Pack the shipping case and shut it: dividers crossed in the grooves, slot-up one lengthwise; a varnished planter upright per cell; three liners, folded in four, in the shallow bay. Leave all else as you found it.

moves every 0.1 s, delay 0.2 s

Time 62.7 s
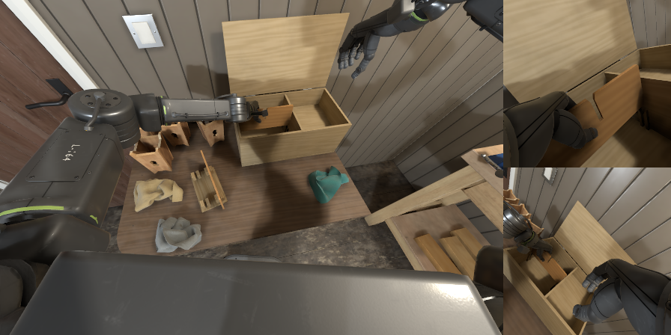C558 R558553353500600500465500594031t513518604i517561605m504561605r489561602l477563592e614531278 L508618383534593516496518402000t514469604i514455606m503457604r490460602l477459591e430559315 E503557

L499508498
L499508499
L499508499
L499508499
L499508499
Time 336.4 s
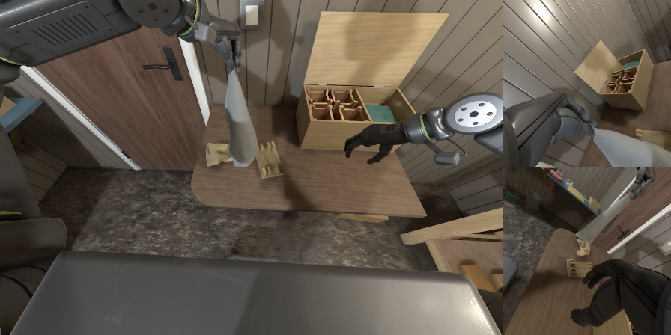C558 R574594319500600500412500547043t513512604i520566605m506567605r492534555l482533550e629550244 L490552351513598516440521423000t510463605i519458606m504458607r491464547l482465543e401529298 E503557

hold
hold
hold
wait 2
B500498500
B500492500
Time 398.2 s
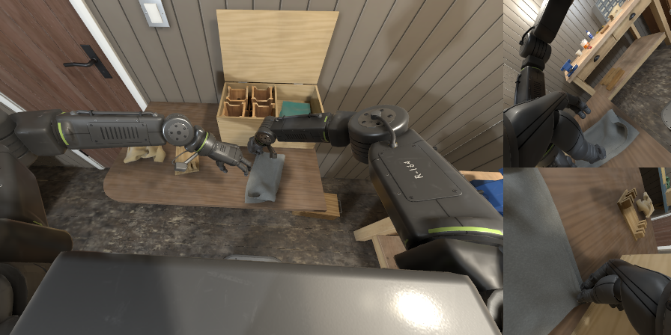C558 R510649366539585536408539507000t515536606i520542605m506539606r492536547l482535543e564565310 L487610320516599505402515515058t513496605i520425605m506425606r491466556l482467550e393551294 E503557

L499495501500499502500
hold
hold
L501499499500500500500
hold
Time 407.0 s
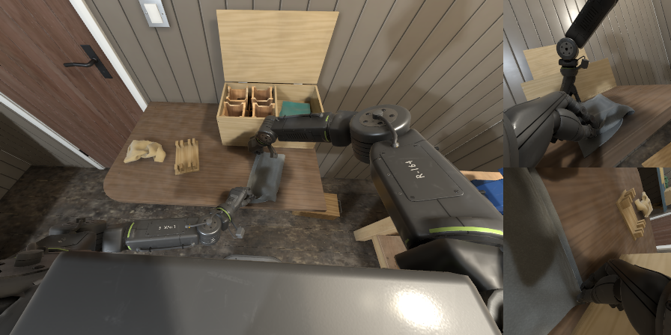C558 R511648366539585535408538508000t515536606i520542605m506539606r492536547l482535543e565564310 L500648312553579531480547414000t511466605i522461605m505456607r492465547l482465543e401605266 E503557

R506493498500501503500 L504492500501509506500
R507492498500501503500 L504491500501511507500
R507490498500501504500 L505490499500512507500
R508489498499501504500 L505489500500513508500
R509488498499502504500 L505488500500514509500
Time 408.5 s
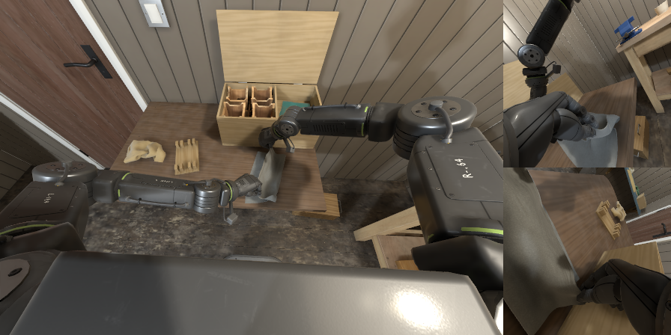C558 R520635364525591532403521513000t515536606i520542605m506539606r492536547l482535543e583557306 L506635311532594511423532445000t511465605i522461605m505457607r491464547l482465543e401582293 E503557

R508486496500501506500 L507486496506514509500
R508486496500501506500 L508486496506514510500
R508486496500501506500 L508486496506514510500
R507486496500502506500 L508486496506515510500
R507486496500502505500 L507486496506515509500
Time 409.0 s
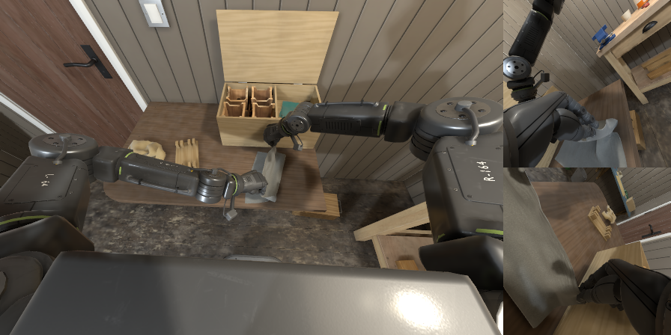C558 R523630363518593532402514515000t515536606i521541605m506539606r492536547l482535543e589555303 L509630310522597513411526463000t511465605i522461605m505457607r491464547l482465543e407570303 E503557

R506486496499502505500 L507485496506515509500
R505485496499502505500 L506485496506514509500e523460517
R505485497500502506500 L505485496506514510500
R504485497500501506500 L504485496506514510500
R503484498500502506500 L502484497506514509500
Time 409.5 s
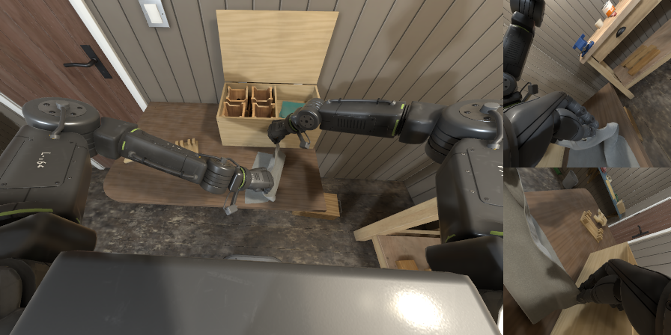C558 R525625362512594531402507518000t516536606i521541605m506539606r492536547l482535543e595554300 L511625309513598518403516484000t511465605i522461605m504457607r491464547l482465543e415556310 E503557

R500480498500502505500 L500480498505514507500
R497475499499503504500 L498476499504514505500
R494473500 L494473500503514504500
R491473500498503501500 L492473500503514503500
R490474501498503501500 L491474501503513503500
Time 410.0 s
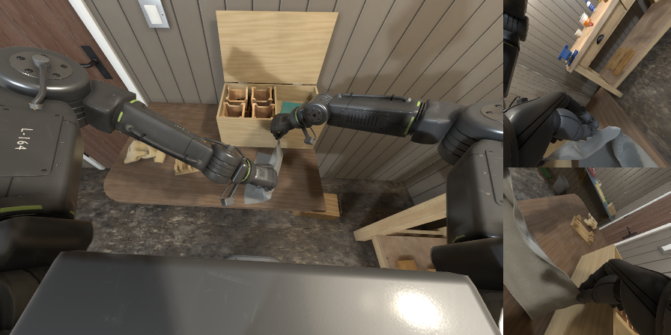C558 R525617361507595530402500521000t516536606i521541605m506539606r492536547l482535543e598552298 L511617309507597523400506505000t511465605i522461605m504457607r491464547l482465543e421537312 E503557

R490475501498503501500e493486504 L491476501503512503500
R492478501 L492478501503511503500
R493480501499502500500 L493481500502510503500
R494484501499502500500 L494484500502508502500
R495487501 L495488500501506502500
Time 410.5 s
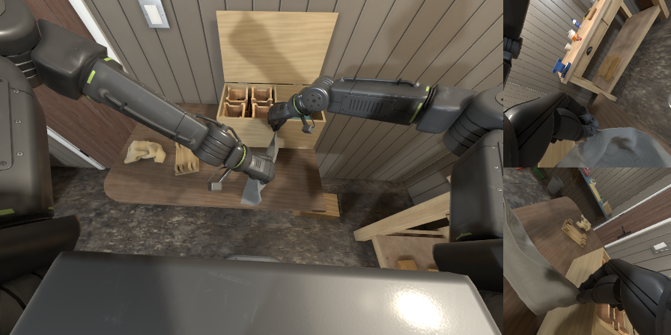C558 R521607362507596528403500524000t516536606i521541605m506539606r492536547l482535543e596547299 L507607310508596526403502523000t511465605i522461605m504457607r491464547l482465543e426517306 E503557

R496491500 L496491500501504501500
R497494499 L497494500
R498496499
L499498499500501501500
hold
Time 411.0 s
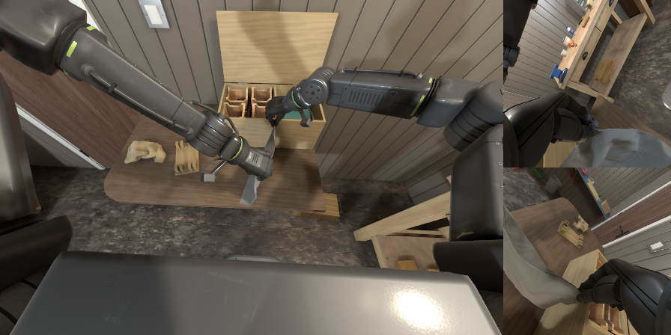C558 R520604363507596527403500525000t516536606i521541605m506539606r492536547l482535543e595545300 L506604310508596526404500528000t511465605i522461605m504457607r491464547l482465543e429508302 E503557

hold
hold
hold
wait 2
R499499499
L499500498
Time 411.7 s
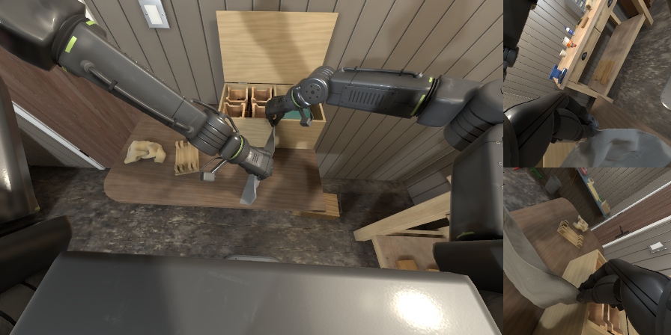C558 R520603363507596527403500525000t516536606i521541605m506539606r492536547l482535543e595545300 L506604310507596526404499529000t511465605i522461605m504457607r491464547l482465543e430507301 E503557

hold
hold
R499500498 L499499499
hold
hold
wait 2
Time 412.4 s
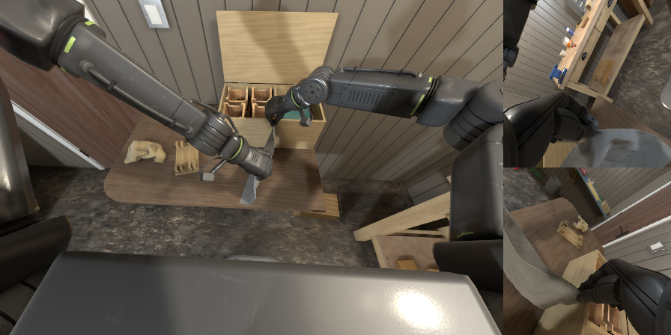C558 R519604363507596527403500525000t516536606i521541605m506539606r492536547l482535543e594545300 L505603310507596526404499529000t511465605i522461605m504457607r491464547l482465543e430507301 E503557

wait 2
L500500499e493508502
Le485516504
Le476527508
Le468539511
L500500497e462554513
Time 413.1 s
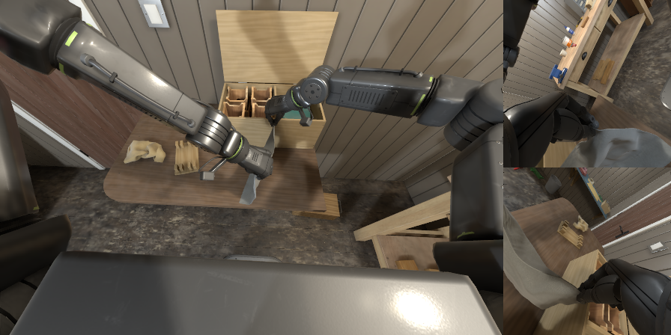C558 R519603363507596527403500525000t516536606i521541605m506539606r492536547l482535543e594545300 L506603310507596526404499529000t511465605i522461605m504457607r491464547l482465543e426510302 E503557

L499500497500500499500e461565511
L499500498e463569507
Le471571504
R500499499 Le479570501
L499500500e486556499
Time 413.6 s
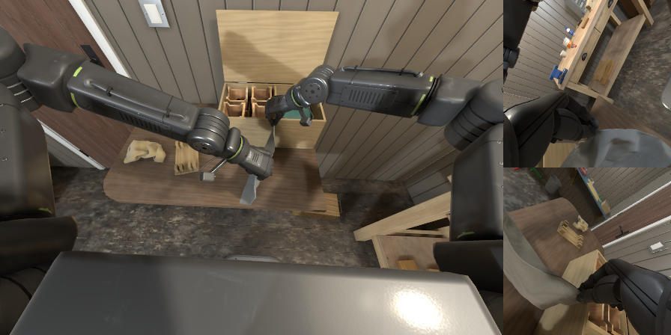C558 R519603363507596527403500525000t516536606i521541605m506539606r492536547l482535543e595545300 L506603310508596526404500529000t511465605i522461605m504457607r491464547l482465543e411535306 E503557

Le491536498
hold
hold
hold
hold
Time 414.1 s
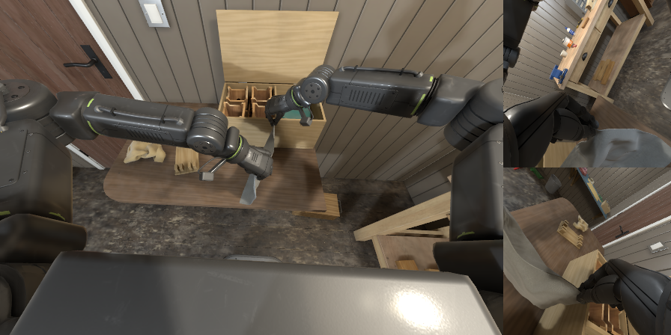C558 R519603363507596527403500525000t516536606i521541605m506539606r492536547l482535543e595545300 L506603310508596526404500529000t511465605i522461605m504457607r491464547l482465543e407550306 E503557

R501501498 L501501498500500501500
R503502497500500501500 L503503497
R506505495501499502500 L505505495500500502500
R510507493502499502500 L507508493500500502500
R513510491504498502500 L510511491500500503500
R515513490504498503500e515506489 L512513490500500504500
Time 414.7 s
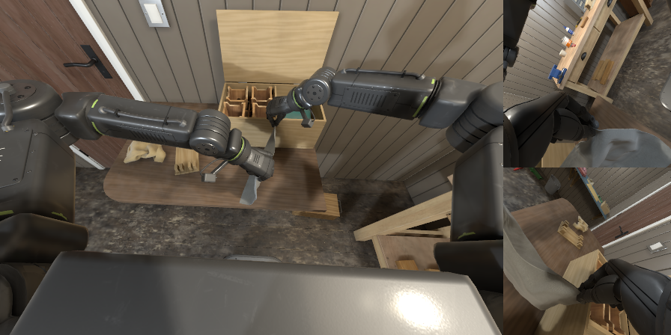C558 R522605362505596528403498525000t516536606i521541605m506539606r492536547l482535543e597546299 L507605309506596526404498529000t511465605i522461605m504457607r491464547l482465543e409550307 E503557

R517515489504497503500e516509488 L513515489500500504500
R518516488504497504500 L514516489500499505500
R519516488505497504500 L515517489500499504500
R519516489505498504500 L516517490500499504500
R519516490 L517516490501500503500
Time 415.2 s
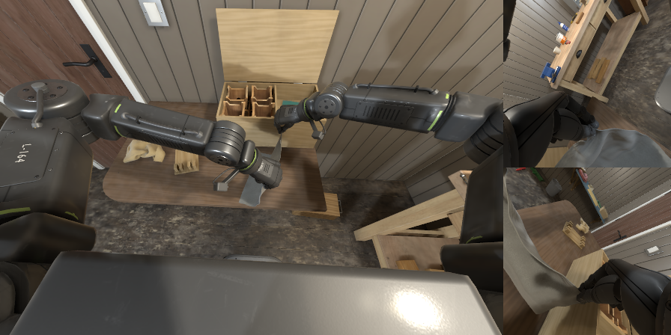C558 R528609358500594534402493521000t516536606i521541605m506539606r492536547l482535543e604549293 L512610305500597526404493528000t511465605i522461605m504457607r491464547l482465543e418553311 E503557

R519516491502499503500 L517516491501500503500
R518517491 L517516491
R518517491500500503500 L517516492501500502500
R518516492 L516515493501500502500
R517515493500500502500 L515514494501500502500
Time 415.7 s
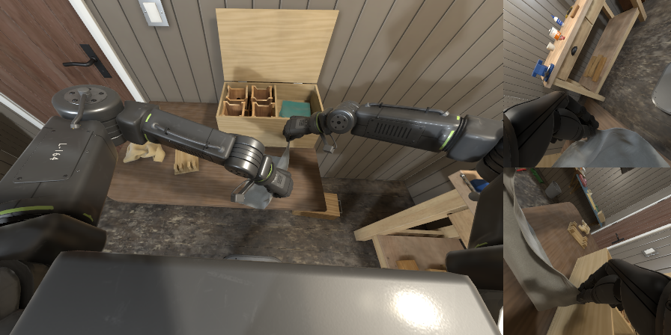C558 R536617354495593537403487519000t515536606i521541605m506539606r492536547l482535543e610554286 L520618302496596527405488528000t511465605i522461605m504457607r491464547l482465543e428558315 E503557

R515512494501500502500 L513512494
R511511494 L511510495501500501500
R508507496 L507507496
R505505497500500501500 L505504497
hold
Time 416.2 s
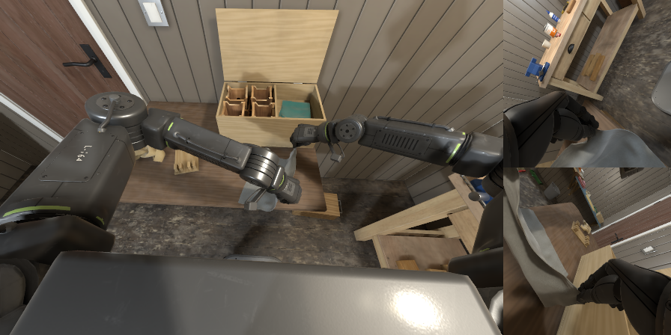C558 R542622353493592537403485519000t515536606i521541605m506539606r492536547l482535543e614558282 L525622300494596528405486528000t511464605i522461605m504457607r491464547l482465543e435561316 E503557

L500501498
hold
hold
hold
hold
hold
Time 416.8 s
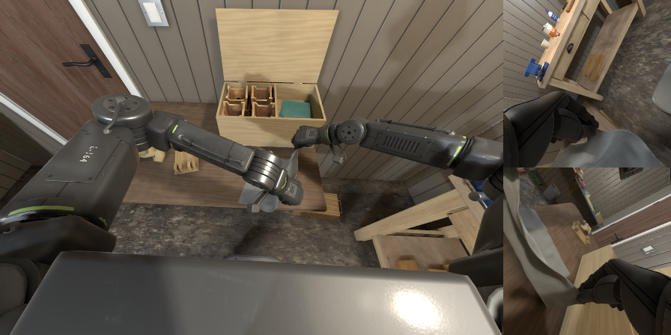C558 R542623353492593537403484519000t515536606i521541605m506539606r492536547l482535543e614559281 L525623300494596528405486528000t511464605i522461605m504457607r491464547l482465543e436562316 E503557

hold
R498499499
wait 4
R498499499 L498499499
R497499499500500499500 L497500500499500499500
R496499499500499498500 L495500500
R495500500500499497500e495494507 L494500500499501498500
R494500500500498497500 L493500500499501497500
R493501500500498496500 L492501501499501496500
R493501500500498495500 L491502501499500496500
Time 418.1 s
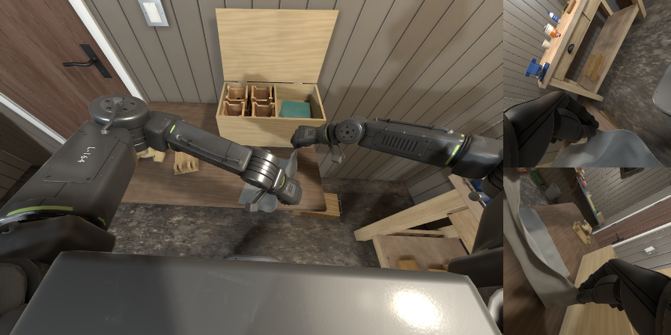C558 R541623353494593537403487518000t515536606i521541605m506539606r492536547l482535543e613558283 L524623300495596527405488528000t511464605i522461605m504457607r491464547l482465543e434563315 E503557

R492501501500498495500 L489502501499500495500
R490500501499498494500 L488501501498500495500
R489501501499497494500 L487501501498501494500
R488501501499497493500 L486502502498501493500
R487502502499497492500 L485503503498501493500
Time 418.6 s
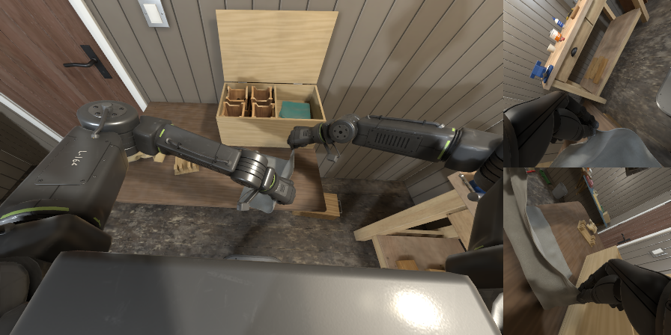C558 R539624353499593536401493515000t515536606i521541605m506539606r492536547l482535543e610557287 L520624301502597525404495529000t511465605i522461605m504457607r491464547l482465543e426565313 E503557

R486502502499496491500 L483503503498501492500
R485503503499496490500 L482504503497501492500
R484504503499496490500 L480505504497501491500
R480506505500497489500 L479507505497500491500e471498486
R477508506500499488500 L477509506497500490500e472494486
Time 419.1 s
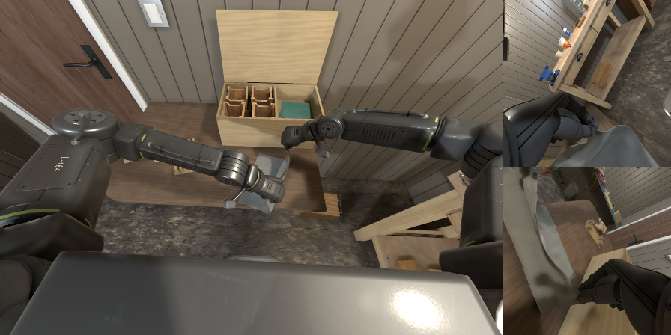C558 R533626355510593535401507509000t515536606i521542605m506539606r492536547l482535543e603555294 L514626303514597521405507530000t511465605i522461605m504457607r491464547l482465543e415566308 E503557

R475509507499500488500 L476511507496500490500e475491487
R475511507499500488500 L476511507496500490500
R476512506499500488500 L478512507497500491500e484490491
R478513506500500489500 L480513506497500491500e485497490
R480513505500500490500 L482513506498499492500e483509485
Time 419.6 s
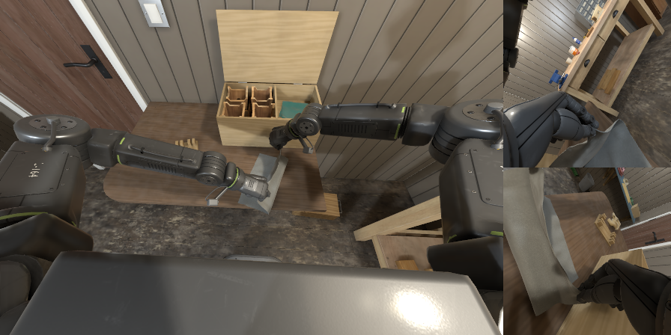C558 R525630358523591534403522508000t515536606i521542605m506539606r492536547l482535543e590554303 L506630305526595516407521530000t511465605i522461605m504457606r491464547l482465543e405563303 E503557

R481513505500500491500 L483514506498499492500e480524478
R483513504500500491500 L485513505498500493500e480533473
R484513504500500492500 L486513503498500494500e481535471
R487513504499500493500 L487512503499500494500e486532473
R488513503499500494500 L488513502499500495500e490527477
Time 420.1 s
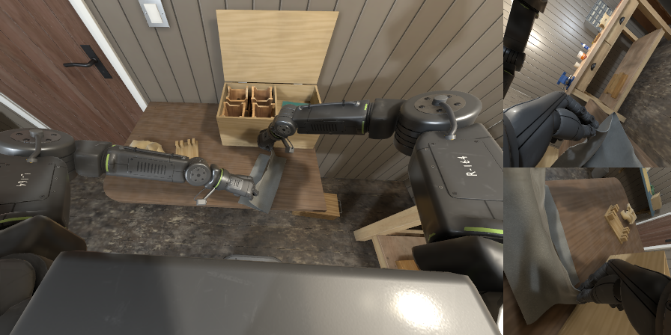C558 R517636360537587533407537508000t515536606i521542606m506539606r492536547l482535543e577556308 L498636308538592512410533528000t511465605i522461605m504457606r491464547l482465543e397571294 E503557

R490513502500500494500 L490513502499500495500e494523481
R491513502500500495500 L491513502499500496500
R493512501500500496500 L493511501499500496500
R495510501500500497500 L495510501
R497507500 L496508501500500498500
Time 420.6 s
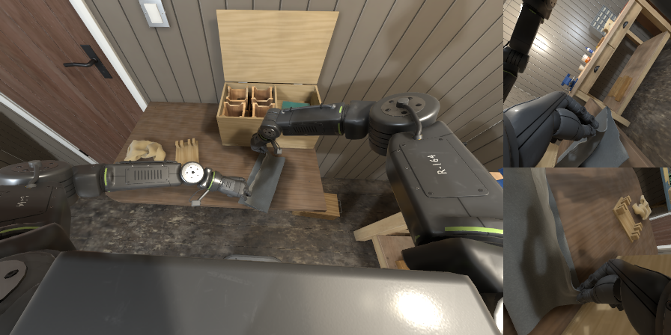C558 R513642362544584532411544508000t515536606i522542606m506539606r492536547l482535543e568559310 L494641309544589511412540528000t511465605i522461605m504457606r491464547l482465543e394580286 E503557

R497505500500500498500 L498506500
L499503500500500499500
hold
hold
hold
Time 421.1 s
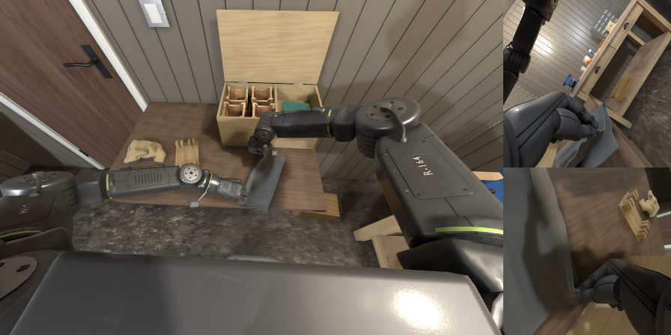C558 R512644362546583532412546508000t515536606i522542606m506539606r492536547l482535543e565561311 L493644310546588510413542527000t511465605i522461605m504458606r491464547l482465543e394583284 E503557

hold
hold
R502500499 L501499499
R503500499 L502499499
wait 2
L501499499
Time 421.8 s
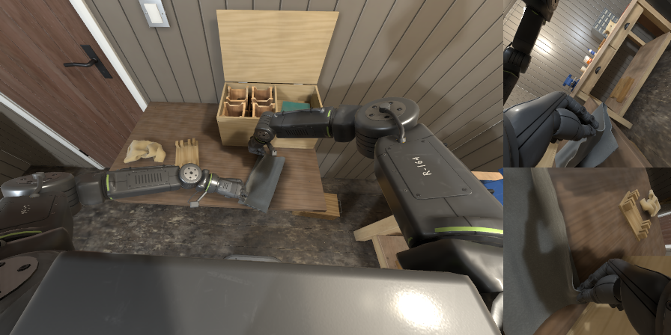C558 R512644363546583532412546508000t515536606i522542606m506539606r492536547l482535543e565561311 L493644310546588510413542527000t511465605i522461605m504458606r491464547l482465543e394583284 E503557

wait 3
R500500499 L500501499
R500502499 L499502500
R499504499 L498504500
R499505500 L497506500
R499506501 L496508500
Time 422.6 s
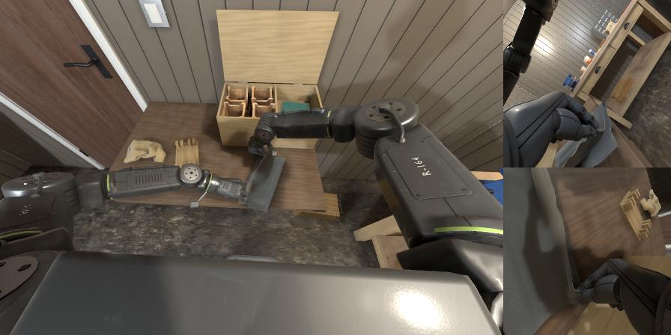C558 R512645363546583532412546508000t515536606i522542606m506539606r492536547l482535543e565561311 L493645310546588511413542528000t511465605i522461605m504458606r491464547l482465543e394584284 E503557

R499507501 L495509500
R499507501e493504500 L496508500
R499506500 L496507500
R499505500 L497506500
R499504499 L498504500
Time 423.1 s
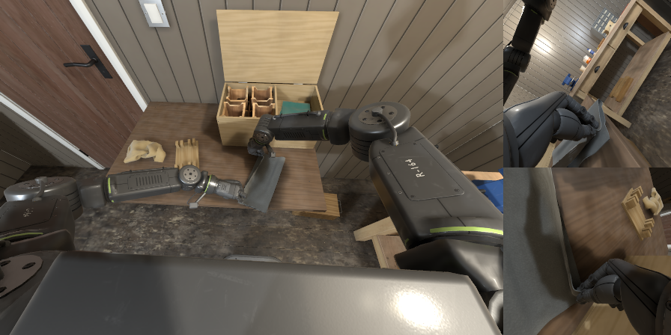C558 R511648363546583532412547508000t515536606i522542606m506539606r492536547l482535543e563563311 L491648311546588510413542528000t511465605i522461605m504458606r491464547l482465543e394586282 E503557

hold
hold
L501500499
R501499499
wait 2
R501499500t499519492i496491496m498493495 Lt503482493i496506497m500508495r500500501l500500501
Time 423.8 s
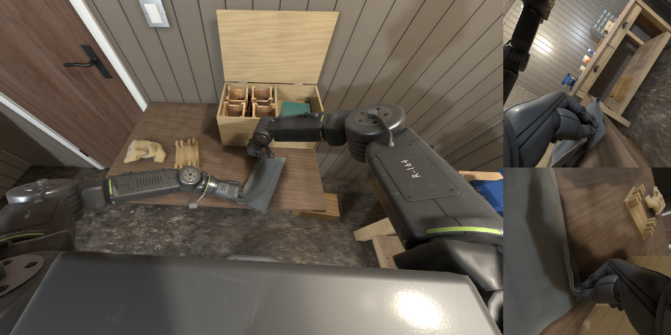C558 R511649363546583532412546508000t515536606i522542606m506539606r492536547l482535543e562564311 L490649311546588510413542527000t511465605i522461605m504458606r491464547l482465543e394587282 E503557

R502498500t498502498i499504500m500507499r500499503l500500502 Lt502495497i498498500m501499497r500501503
Rt498485500i499518501m501522500r500498507l501498506 Lt501509499i499486501m501488499r500502507l501501504
R501497499t497476499i500522499m500522500r500499505 Lt501515499i499484501m500486499r500501505l501502506
Rt498475499i499519499m499517500l500499503 L501499499t501516500i499485500m500487500
R500497499t499485499m498511500r500500502l500500501 Lt500509500m500494500r500500502
R501497499t500494500i499506500m499506500l500500502 Li499497499
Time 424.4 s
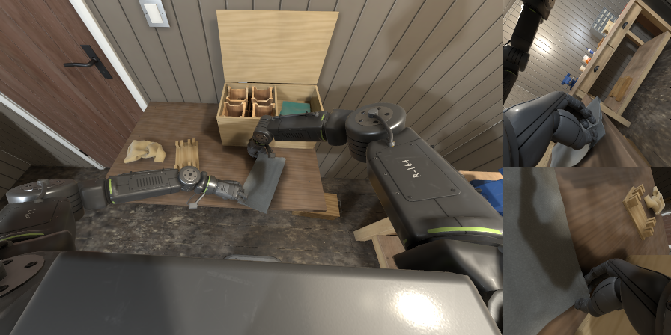C558 R511649364546583532412546508031t513517605i521562605m506561606r492535553l482533548e562564311 L490649311546588510413542527019t513476604i520445606m505444605r491466553l482467548e394587282 E503557

R501497499t500499500i499505500 Lr500500502l500500501
Rr500500501 L500498499i500501500
R501497499
Ri500499500r500499501
R500497498 L501499499
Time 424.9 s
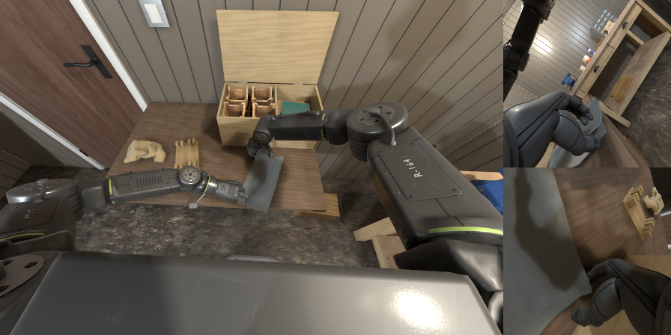C558 R511648364546583532412546508043t512512604i519568605m505567606r492534555l482533550e563563311 L490649311546588510413542527025t513480604i520442605m506442605r491466555l482467550e394586282 E503557

hold
hold
R501499499
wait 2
R500498499 L499499500
R498497499 L497498501
R496495500 L495498502
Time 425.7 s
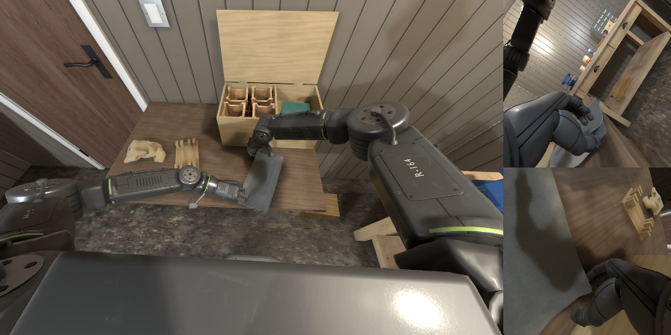C558 R511647364546583532412546508043t512512604i519567605m505567606r492533556l482533550e563563311 L490649311546588510413542528025t513480604i520443605m506442605r491466555l482467550e394586282 E503557

R494493500 L493497502
R493490500 L492494502
R493487500 L492490502
R495484499 L494485502
R497481498 L496481501
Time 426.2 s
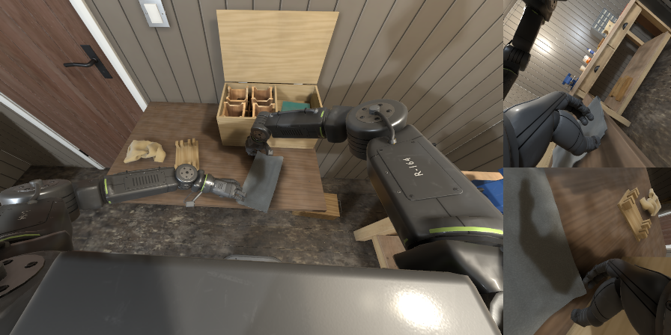C558 R508644364546583532412546508043t512512604i519567605m505567606r492533556l482533550e561562311 L487647312546588510413542527025t513480604i520443605m506442605r491466555l482467550e392585280 E503557

R499479496 L497479501e494487502
R499478496 L498478500e494485503
R499478496 L498479500
R500479495 L499479500
R500481496e503486500 L499481500
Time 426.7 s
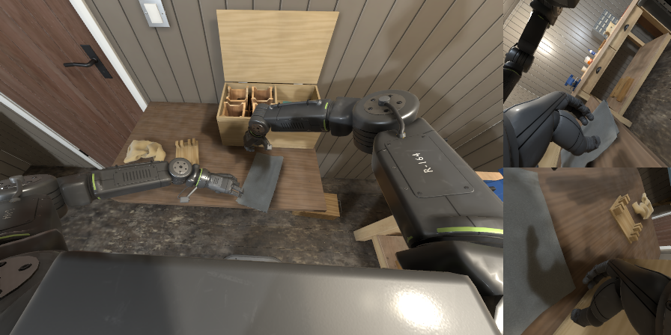C558 R507635363546583532412546508043t512512604i519567605m505567606r492533556l482533550e563557312 L485638313546588511413542527025t513480604i520443605m506442605r491466555l482467550e389579281 E503557

R500484496 L499484499
R500487497 L499487499
R501489497 L500489499
R501492498 L500492500
R501494498 L501494500
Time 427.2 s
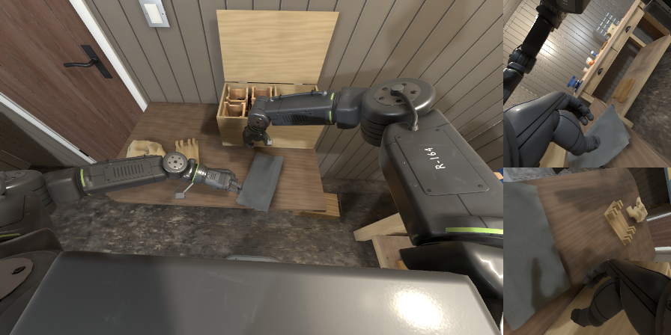C558 R507630362546583532412546508043t512512604i519567605m505567606r492533556l482533550e564552312 L485633313546588510413542527025t513480604i520443605m506442605r491466555l482467550e387576280 E503557

hold
hold
hold
R502498498500500501500 L501498499500500501500i500499500
R503497498500500502500 L501495500500499502500t500501500m500499500
R504495497500501503500 L501492501499498503500
